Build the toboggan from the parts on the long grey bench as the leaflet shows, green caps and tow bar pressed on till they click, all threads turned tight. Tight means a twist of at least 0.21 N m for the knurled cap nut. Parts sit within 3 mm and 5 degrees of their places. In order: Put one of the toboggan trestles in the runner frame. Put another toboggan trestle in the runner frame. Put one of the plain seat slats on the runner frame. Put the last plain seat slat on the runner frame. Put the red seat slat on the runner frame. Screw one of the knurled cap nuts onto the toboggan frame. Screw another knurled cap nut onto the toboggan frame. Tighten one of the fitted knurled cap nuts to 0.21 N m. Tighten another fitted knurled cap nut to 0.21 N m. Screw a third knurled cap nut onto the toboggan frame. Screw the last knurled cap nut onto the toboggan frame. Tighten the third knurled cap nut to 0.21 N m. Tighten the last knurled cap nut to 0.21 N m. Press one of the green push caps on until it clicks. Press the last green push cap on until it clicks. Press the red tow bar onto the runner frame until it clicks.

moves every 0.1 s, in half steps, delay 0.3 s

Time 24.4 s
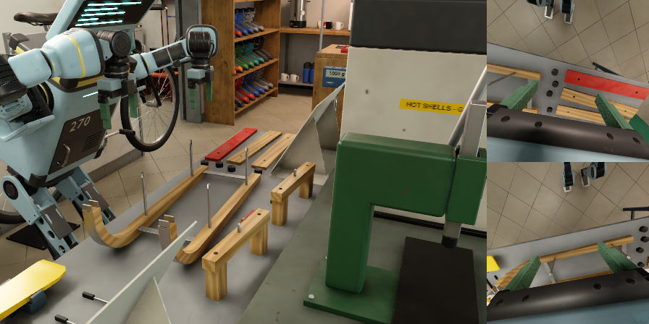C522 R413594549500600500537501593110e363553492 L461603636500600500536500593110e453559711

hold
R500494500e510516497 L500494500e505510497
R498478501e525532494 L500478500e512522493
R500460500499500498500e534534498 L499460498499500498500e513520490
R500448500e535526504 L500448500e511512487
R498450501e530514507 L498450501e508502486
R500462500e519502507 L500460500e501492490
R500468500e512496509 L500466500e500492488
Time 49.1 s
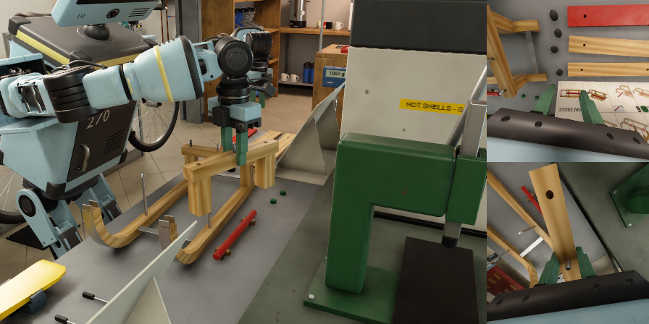C522 R495590465500600499570499428032e420551457 L510600615500600500558500581046e477561682

R465496538503536501500
R464496541503536501500
R461498543500536500500
R457496548500536500500
R454496550501536502500
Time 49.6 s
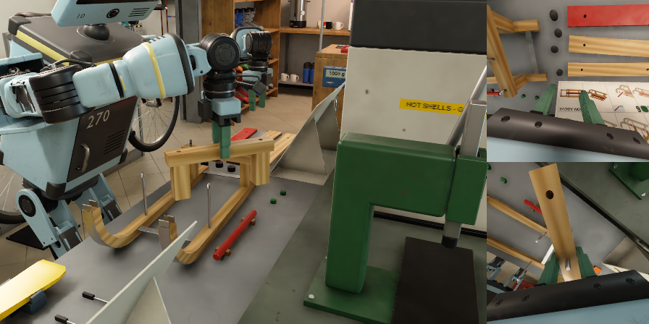C522 R488589474500600500541500409032e415550453 L510600615500600500558500581046e477561682

R450498552501536502500
R447498555501536502500
R446496557501536502500
R443496559501536502500
R441496561501534502500e493482500
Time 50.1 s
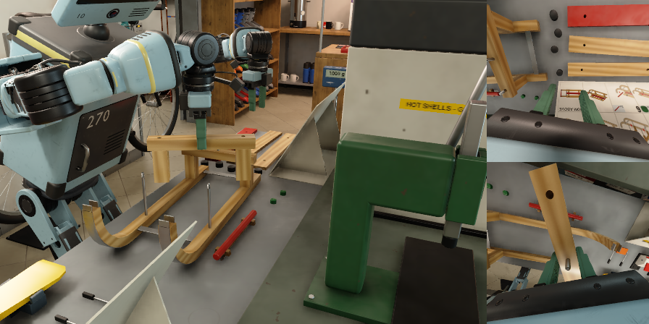C522 R475589489500600499505499400032e411550450 L510600615500600500558500581046e477561682

R446500557500532500500
R454504550500528500500
R466514536501520502500
R485524517
R498524504
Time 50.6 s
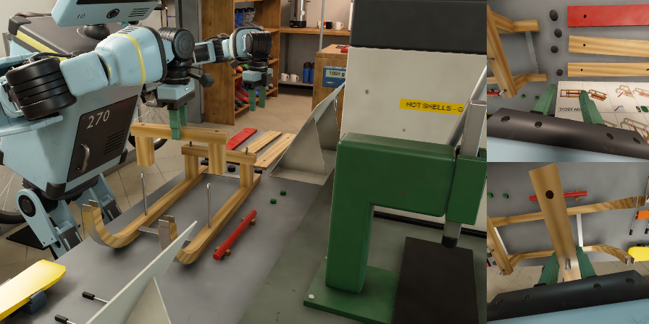C522 R460589504501600499473499404032e408546449 L510600615500600500558500581046e477561682

hold
R500500500
hold
hold
hold
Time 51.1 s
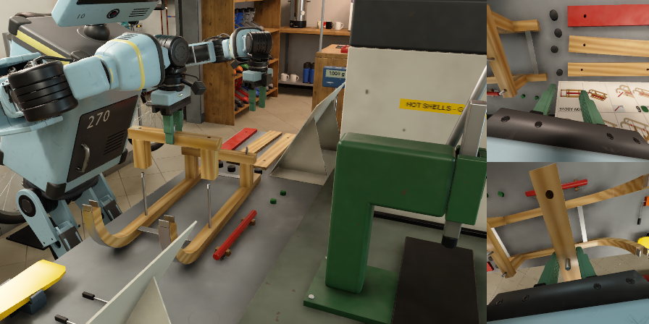C522 R457593508500600500467500406032e409548449 L510600615500600500558500581046e477561682

R499500498
R497502495499502498500
R497506495
R497508495497502499500
R498508497
R499508498
R500508500
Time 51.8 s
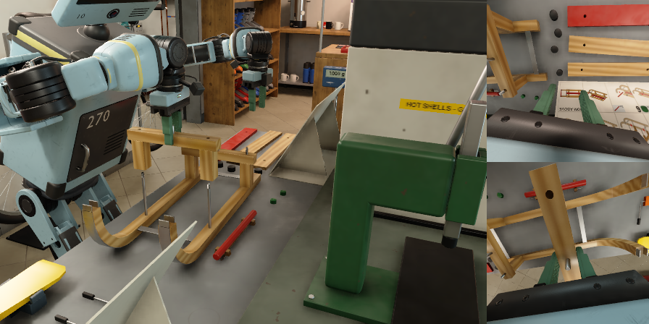C522 R456594507501600499466500406032e408548448 L510600615500600500558500581046e477561682

R500508500
R500510500
R500510500
R500508500
R500508500
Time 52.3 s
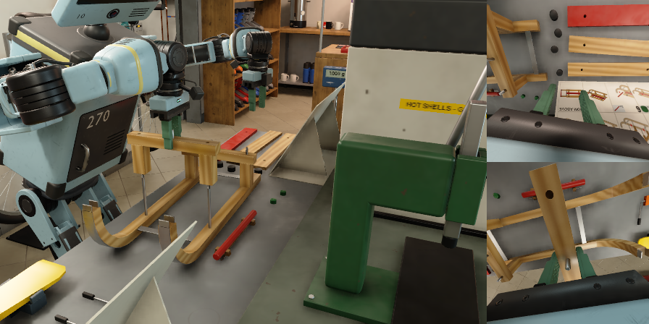C522 R456596507501600498465499406032e408549448 L510600615500600500558500581046e477561682

R500506500
hold
hold
R500518500
R500540500
